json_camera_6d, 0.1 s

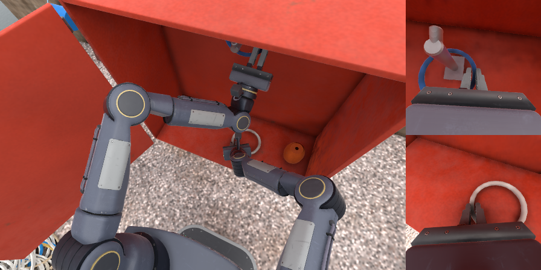R 142 42 1031, 1 -30 95, 99 -14 -5, 10. L 166 -253 618, 31 -92 -23, 88 37 -29, 10. Camera 1604, -11 -44 -89
{"right": {"position": [0.142, 0.042, 1.031], "rotation": [-0.146, -0.944, -0.294, 0.989, -0.137, -0.053], "gripper": 0.010}, "left": {"position": [0.166, -0.253, 0.618], "rotation": [-0.352, 0.117, -0.928, 0.884, 0.368, -0.289], "gripper": 0.010}}

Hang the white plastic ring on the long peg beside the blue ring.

{"right": {"position": [0.142, 0.041, 1.031], "rotation": [-0.148, -0.944, -0.295, 0.989, -0.138, -0.055], "gripper": 0.007}, "left": {"position": [0.169, -0.251, 0.630], "rotation": [-0.355, 0.126, -0.926, 0.884, 0.368, -0.289], "gripper": 0.007}}
